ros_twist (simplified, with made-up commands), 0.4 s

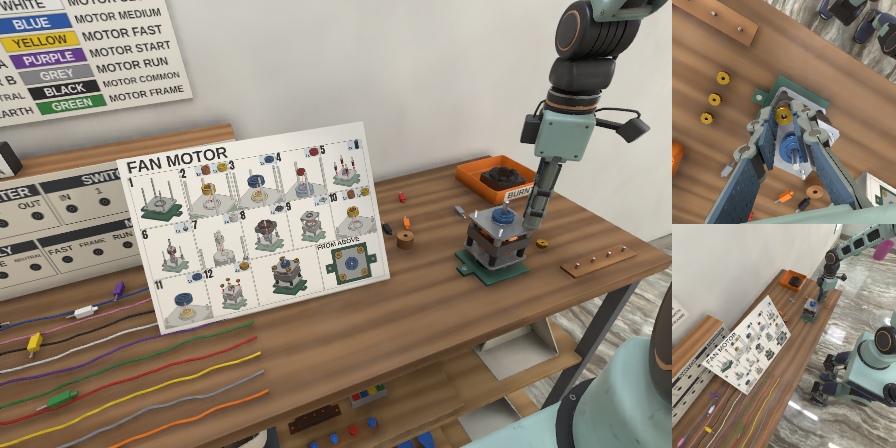R 376 -225 132, 0 0 -100, -71 71 0, 18. Base. Camera 16 244 489, 77 -24 -59, -33 -94 -6

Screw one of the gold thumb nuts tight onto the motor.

twist: {linear: {x: 0.000, y: 0.000, z: 0.002}, angular: {x: 0.00, y: 0.00, z: -2.24}}
gripper: {position: 0.009}
cmd_vel: {linear: {x: 0.000, y: 0.000}, angular: {z: 0.000}}
